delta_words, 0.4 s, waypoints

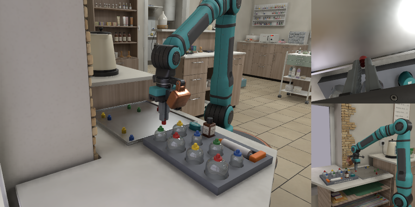R 37 314 832, 0 100 0, 81 0 59, 9. Camera 1096, 1 30 95, 100 -2 0

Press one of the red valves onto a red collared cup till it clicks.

R right 60 up 90 near 142 tipaway 0 close 8
